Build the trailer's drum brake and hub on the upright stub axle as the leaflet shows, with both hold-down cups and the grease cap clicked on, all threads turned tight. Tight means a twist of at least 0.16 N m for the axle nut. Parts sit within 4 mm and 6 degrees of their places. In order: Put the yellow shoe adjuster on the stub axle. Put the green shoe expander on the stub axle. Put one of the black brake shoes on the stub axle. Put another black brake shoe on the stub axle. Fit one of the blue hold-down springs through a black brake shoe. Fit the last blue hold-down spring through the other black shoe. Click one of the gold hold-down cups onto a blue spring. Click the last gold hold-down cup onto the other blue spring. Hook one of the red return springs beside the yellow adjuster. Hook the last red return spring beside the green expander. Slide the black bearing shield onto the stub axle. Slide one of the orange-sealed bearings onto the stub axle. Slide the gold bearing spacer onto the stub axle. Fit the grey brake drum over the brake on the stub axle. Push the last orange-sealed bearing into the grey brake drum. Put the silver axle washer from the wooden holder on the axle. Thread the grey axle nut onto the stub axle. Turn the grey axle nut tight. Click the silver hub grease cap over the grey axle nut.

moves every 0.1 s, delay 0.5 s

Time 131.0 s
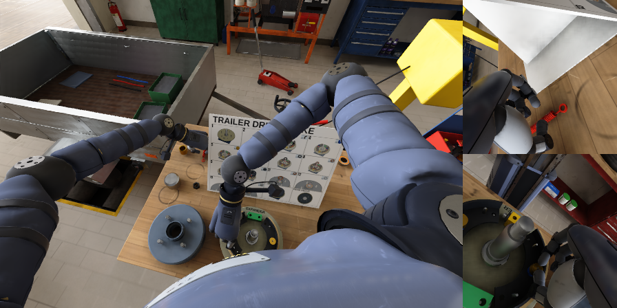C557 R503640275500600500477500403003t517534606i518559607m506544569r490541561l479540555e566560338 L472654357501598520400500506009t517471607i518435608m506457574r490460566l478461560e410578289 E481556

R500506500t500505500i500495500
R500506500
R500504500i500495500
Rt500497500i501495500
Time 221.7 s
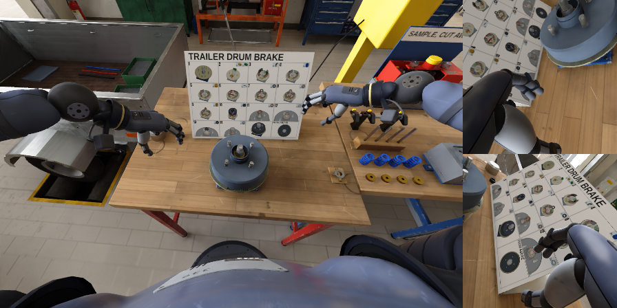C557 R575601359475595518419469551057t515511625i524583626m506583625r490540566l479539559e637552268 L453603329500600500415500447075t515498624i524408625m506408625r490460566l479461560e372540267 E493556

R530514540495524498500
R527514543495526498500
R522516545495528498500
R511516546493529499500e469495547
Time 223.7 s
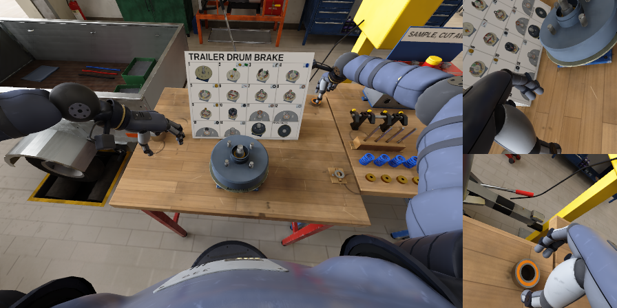C557 R602624414500600500534500594058t515511625i524583626m506583625r490540566l479539559e604553314 L453604329500600500415500448075t515498624i524408625m506408625r490460566l479461560e372539268 E493556

R501508500m500495500
R500504500t500505500i500495500m500495500
Ri500495500m500495500
Rt500499500i500495500m500495500
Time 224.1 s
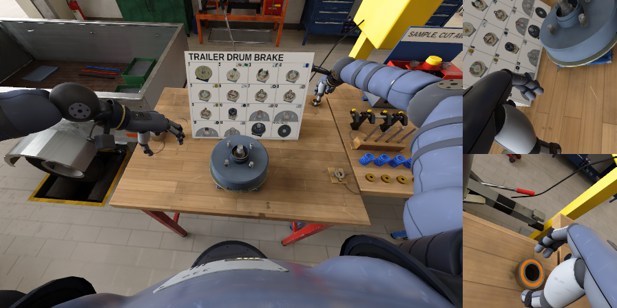C557 R602628414500600500534500594058t515511625i524583626m506583625r490540566l479539559e603555315 L453604329500600500415500448075t515498624i524408625m506408625r490460566l479461560e372539268 E493556

Ri500494500m500499500
Rt501508499i500496500m500496499
Rt502527494i499490498m500489497r500500497l500501498
Rt504543485i498483495m500481493l500500497
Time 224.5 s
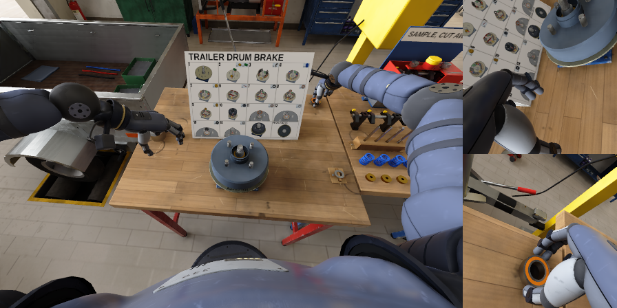C557 R602631414500600500534500594045t515518625i524577626m506577625r490540566l479539559e602557315 L453604329500600500415500448075t515498624i524408625m506408625r490460566l479461560e372539268 E493556

Rt505545482i498479493m500479492r500500497
Rt505544482i497476493m499477491r500500497l501500498
R500495500m499476491r500500497l501501498
R501491499l501501498e502491500
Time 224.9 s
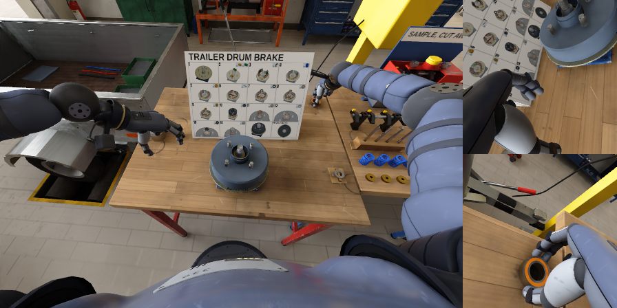C557 R602631414500600500534500594042t515517625i524573626m506575625r490540566l479539559e602557315 L453604329500600500415500448075t515498624i524408625m506408625r490460566l479461560e372539268 E493556

R501488496500494500500m500477491r500500497l500500498
R503488491500487500500l500500498
R505485479500480501500
R508483465500475501500r500501497l500501498
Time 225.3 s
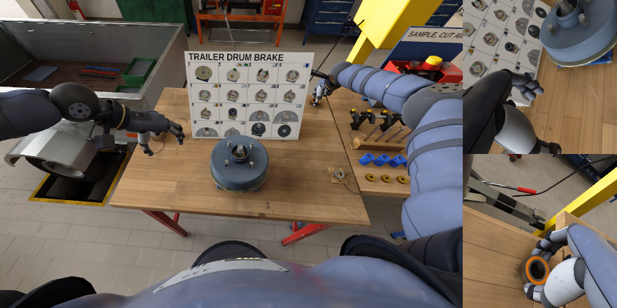C557 R602631414500600500534500594038t515521624i525573625m506574625r490540562l479539556e602557315 L453604329500600500415500448075t515498624i524408625m506408625r490460566l479461560e372539268 E493556

R506481456500473502500
R501481453500473502500
R494481452500474501500
R487481453499475501500r500501499l500501499
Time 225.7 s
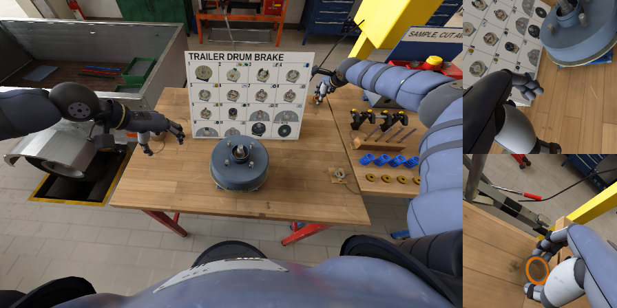C557 R603626411500600500521500598038t515521624i524573625m505574625r490540559l479540553e606554312 L453604329500600500415500448075t515498624i524408625m506408625r490460566l479461560e372539267 E493556

R479482456499477501500
R473482459499478500500
R468483462499479500500r499502499
R465484465500481501500e507495485 Le500501500
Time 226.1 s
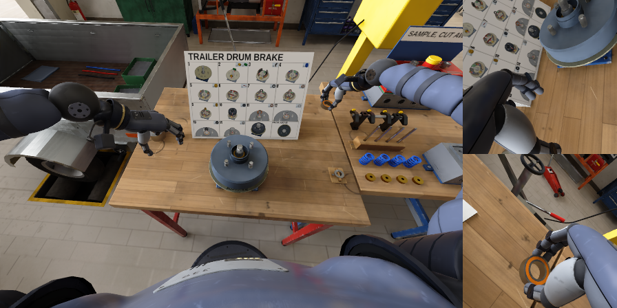C556 R604619392499600500481500598038t515521624i524573625m505574625r490541557l478541552e623551296 L453603329500600500415500448075t515498624i524408625m506408625r490460566l479461560e372539268 E493556

R462485467500482501500
R460485469499482500500
R459486471499483500500
R458486472500484500500
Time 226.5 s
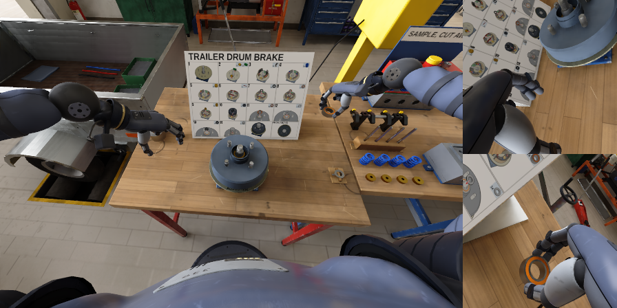C557 R594611374499600499449500586038t515521624i524573625m505574625r490542556l478542551e632550281 L453604329500600500415500448075t515498624i524408625m506408625r490460566l479461560e372539268 E493556

R457487473500485500500
R457487475500485500500
R456488475499485500500e494492513
R455488476500486501500
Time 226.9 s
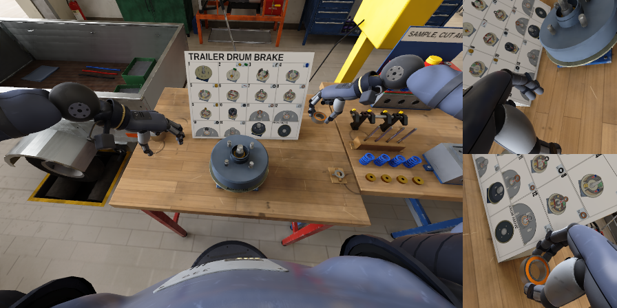C557 R578604360500600500428500569038t515521624i524573625m505574625r490543556l478542551e634549276 L453604329500600500415500448075t515498624i524408625m506408625r490460566l479461560e372539268 E493556

R456488477500486501500
R456489476500485500500
R455489477500485500500
R455490477499485500500
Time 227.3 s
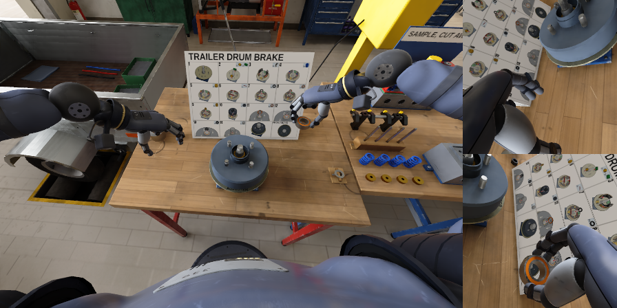C557 R559599348500600500414500550038t515521624i524573625m505574625r490543556l478542551e633548278 L453604329500600500415500448075t515498624i524408625m506408625r490460566l479461560e372539268 E493556

R455491478499484500500e477489530
R455493478500483500500
R456495479500482501500
R460499481500481501500
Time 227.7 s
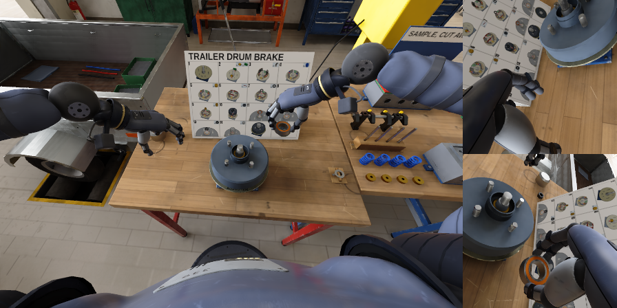C557 R539594338500600500405500530038t515521624i524573625m505574625r490543556l478542551e629545287 L453603329500600500415500448075t515498624i524408625m506408625r490460566l479461560e372539268 E493556

R474503488500483500500
R487506493500488500500t504543482
R495504497500494501500
hold
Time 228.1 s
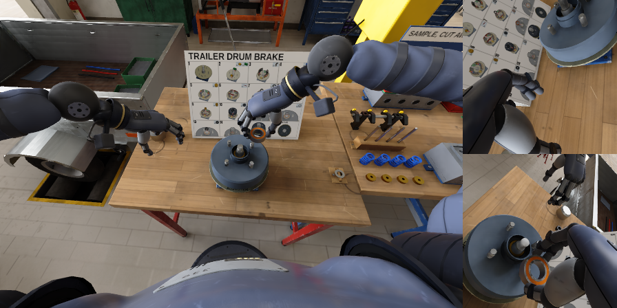C557 R519590328501600500400501505038t515521624i524573625m505574625r490543556l478542551e619541300 L453603329500600500415500448075t515498624i524408625m506408625r490460566l479461560e372539267 E493556

hold
hold
R502501500
R504502500
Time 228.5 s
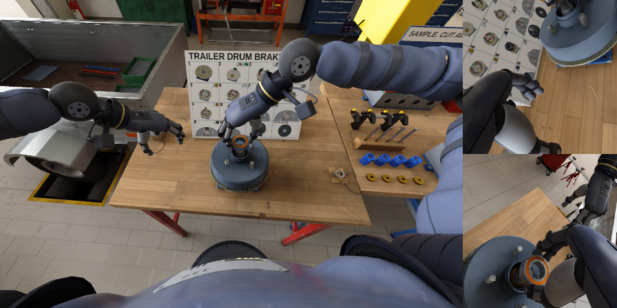C557 R509592323501600500401501483038t515521624i524573625m505574625r490543556l478542551e609541310 L453603329500600500415500448075t515498624i524408625m506408625r490460566l479461560e372539267 E493556

R503503500
R501505500
R500508500
R500509500e498501501
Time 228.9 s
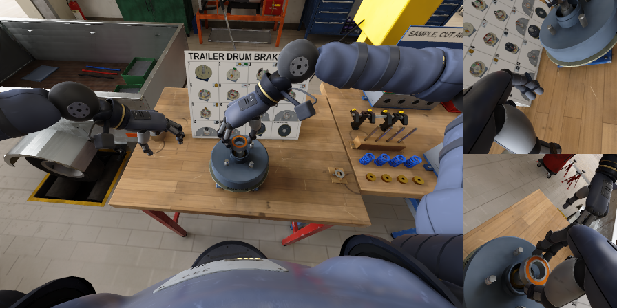C557 R509592323500600500402500483038t515521624i524573625m505574625r490543556l478542551e608542310 L453603329500600500415500448075t515498624i524408625m506408625r490460566l479461560e372539268 E493556

R500512500e498500501
R500515500e499504501
R500515500
R500512500
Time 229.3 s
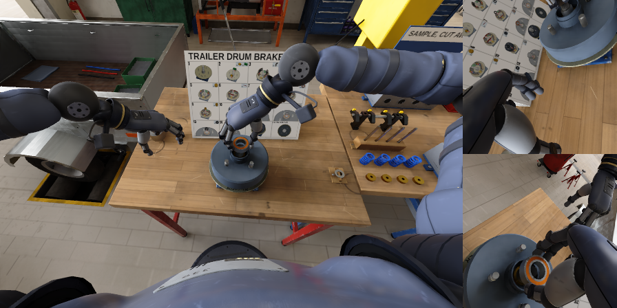C557 R510594323500600500402500483038t515521624i524573625m505574625r490543556l478542551e609543310 L453603329500600500415500448075t515498624i524408625m506408625r490460566l479461560e372539268 E493556

R501509500
hold
hold
hold
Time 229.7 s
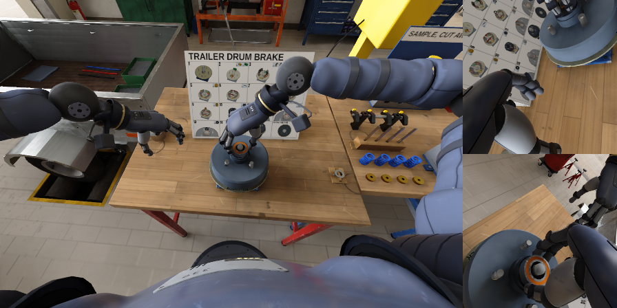C557 R510600323500600500402500483038t515521624i524573625m505574625r490543556l478542551e609544310 L453603329500600500415500448075t515498624i524408625m506408625r490460566l479461560e372539268 E493556

R501504500t503541484i497479494m501480494
R501501500t502529491i498485496m501486496
R501501500t500510498i499495499m500495499
R501501500t500499500i500501500m499500500
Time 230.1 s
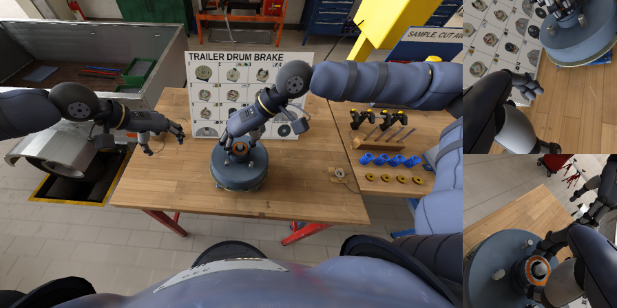C556 R509601324499600501402499483038t515520624i524572625m505573624r490543556l478542551e609545311 L453603329500600500415500448075t515498624i524408625m506408625r490460566l479461560e372539268 E493556

Rt500498500i500502500m499502500
Rt500497500i500503500m500503500
Rt500497500i500504500m500503500
Rt500495500i500506500m501506500r500498504l500498504
Rt500497500i500503500l500499503
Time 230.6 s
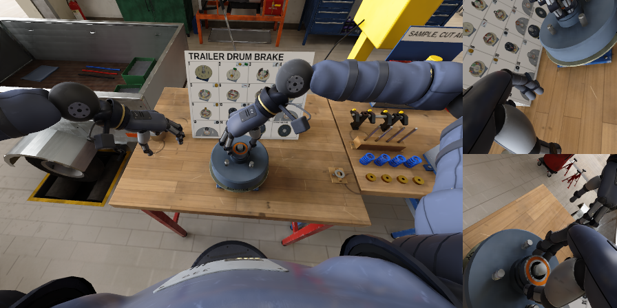C557 R509600323500600500401500483039t515519624i524573625m506574625r490543556l478542551e609545310 L453603329500600500415500448075t515498624i524408625m506408625r490460566l479461560e372539267 E493556

R500499500t500499500i500501500m501502500r500498507l501498506
R500496500i500499500m501498500r500500504
R499492500t500501500r500500502l500500503
R499491500r500500502l500500502
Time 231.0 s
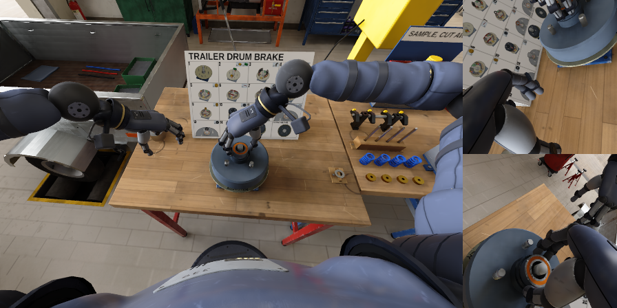C557 R510601323500600500402500483046t515516624i524577625m505577625r490543556l478542551e609545310 L453603329500600500415500448075t515498624i524408625m506408625r490460566l479461560e372539268 E493556

R499492500500500501500r500500502
R499495500
R500498500r500500502l501500501
Rl501500501
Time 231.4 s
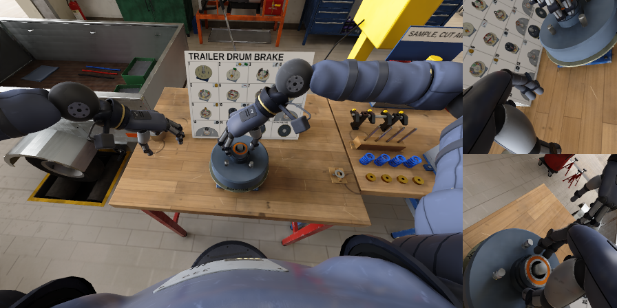C557 R510600323500600500402500483052t515514624i524580625m506581625r490541562l478539556e609545310 L453603329500600500415500448075t515498624i524408625m506408625r490460566l479461560e372539268 E493556

Rt500504500i500496500m500496500r500499502
Rt500512500i500488500m500488500
Ri500488500
Rt500507500i500496500m500493500
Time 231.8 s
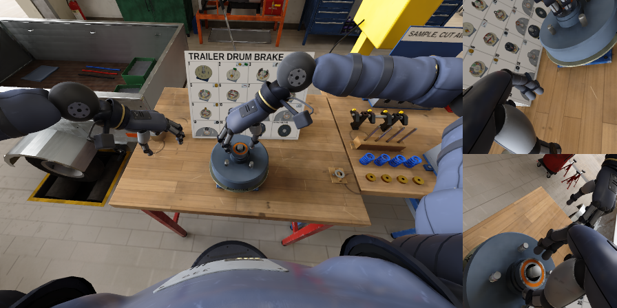C557 R509597323499600500402499483050t515514624i524579625m506579625r490541564l478539558e609544310 L453603329500600500415500448075t515498624i524408625m506408625r490460566l479461560e372539268 E493556

Rt501504499i500498499r500500499
Rt500501500i500497500m500497500r500500499
Ri500498500m500499500
Rt500505499i499497500m500497499r500500499l500500499
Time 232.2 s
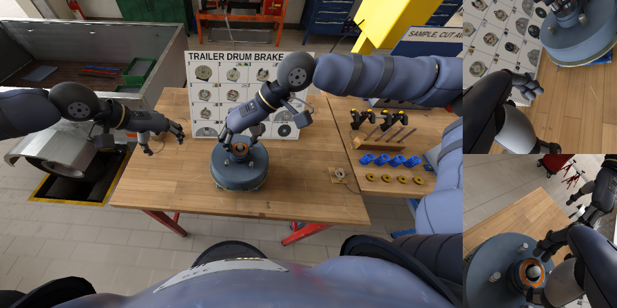C557 R509597323499600500402499483037t515520624i524572626m506572625r490540566l479539559e609544310 L453603329500600500415500448075t515498624i524408625m506408625r490460566l479461560e372539268 E493556

Rt500501500i500499500m500499500r500500501l500499500
Rt501505499i500497499m500497499r500500499l500500499
Rt500500501i500499500m500500501r500500501l500500501
Rt500503500i500498500m500499500r500501500
